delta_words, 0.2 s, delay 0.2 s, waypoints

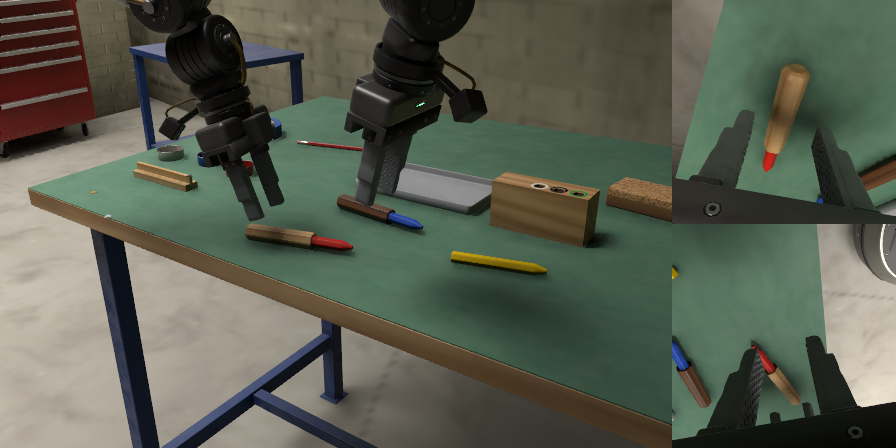R 37 255 687, -21 97 16, -59 0 -80, 34. L -105 326 827, 30 94 -14, 39 1 92, 46. Camera 381, -1 40 92, 100 3 0

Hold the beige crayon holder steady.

R right 0 tipaway 0 L left 8 up 36 away 4 tipaway 0
